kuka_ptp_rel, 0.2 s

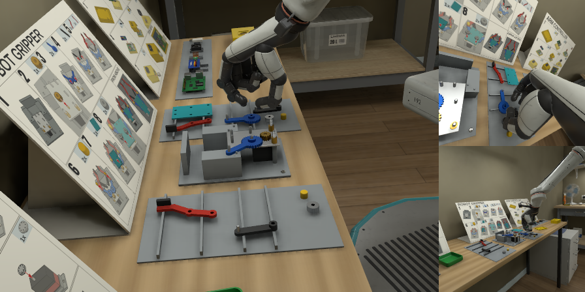R joints 2 7 127 -66 41 85, 560 -115 834, 0 0 -100, 58 -81 0, 7, tips 24 46 155, 26 87 157, 9 62 106, -14 57 93, -30 56 85. Torso joints 411. Camera 914 695 1255, -28 -82 -50, -93 36 -9

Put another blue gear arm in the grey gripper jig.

PTP_REL {A1 -0.47, A2 1.26, A3 -0.32, A4 -0.96, A5 -0.28, A6 1.74}
GRIP(7.1)
